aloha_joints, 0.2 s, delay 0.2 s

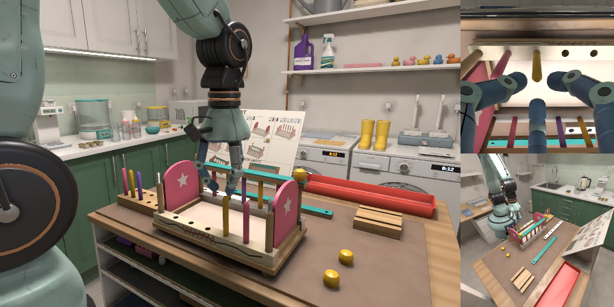R joints 10 -4 131 2 47 -71, 311 -50 170, 0 1 -100, 50 86 1, 23, tips 0 -20 146, 17 10 147, -17 10 146. Torso joints 307. Base. Camera -90 -329 354, 81 54 -24, 55 -84 -1
[0.169, -0.062, 2.285, 0.034, 0.828, -1.234, 0.16, 0.000, -0.020, 0.146, 0.017, 0.010, 0.147, -0.017, 0.010, 0.146, 0.307, 0.000, 0.000, 0.000]

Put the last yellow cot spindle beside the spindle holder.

[0.165, -0.002, 2.323, 0.033, 0.728, -1.231, 0.07, 0.000, -0.013, 0.146, 0.010, 0.006, 0.147, -0.011, 0.006, 0.146, 0.307, 0.000, 0.000, 0.000]
